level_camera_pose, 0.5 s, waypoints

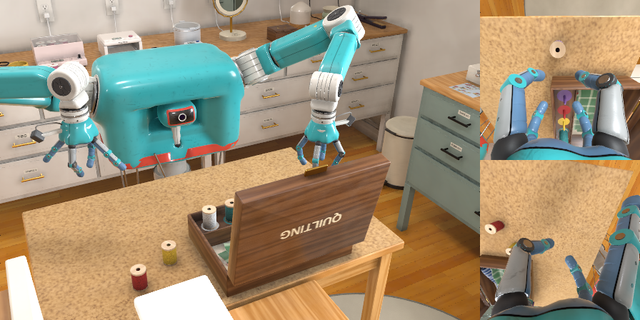R -363 596 997, 1 100 -1, 21 1 98, 29, tips 0 -21 123, 96 0 108, 0 21 123, -96 0 109. L 206 660 1126, 0 100 0, 94 0 -33, 64, tips 0 39 123, 38 0 124, 0 -38 123, -39 0 124. Base. Camera 794, 0 50 87, 100 0 0
R409649499501600499521501598029t500500500i500500500m500500500r500500500 L552665532500600500594500467064t500500500i500500500m500500500r500500500 B500500500

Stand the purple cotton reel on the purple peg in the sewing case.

L563675538498600499594501467064 B500500499
